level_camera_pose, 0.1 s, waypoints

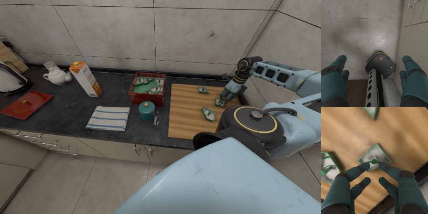R 400 479 445, 0 100 0, 85 0 53, 17, tips 19 -17 131, 19 17 131, -19 17 131, -19 -16 131. L -464 359 -155, 0 100 0, 14 0 99, 112, tips 19 66 131, 19 -66 131, -19 -66 131, -19 66 131. Base. Head -40 52. Camera 1300, 0 78 62, 100 0 0
R600620361500600500585500553017t500500500i500500500m500500500r500500500 L384590211500600500514500599112t500500500i500500500m500500500r500500500 B500500500 E500500

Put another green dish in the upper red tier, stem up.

R600622361500600500585500553023t500497500i500503500m500503500r500497500 E503500
